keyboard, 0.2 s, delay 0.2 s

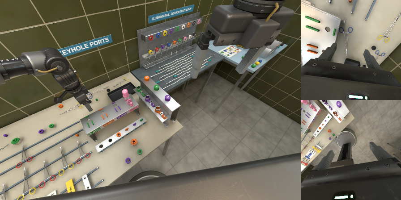R 163 177 229, 0 100 0, 99 0 14, 110. L -367 547 392, 0 100 0, -70 1 71, 84. Base. Camera 700, 0 79 61, 100 0 0

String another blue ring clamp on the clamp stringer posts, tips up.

L> d13 f13 w23 q1 x4
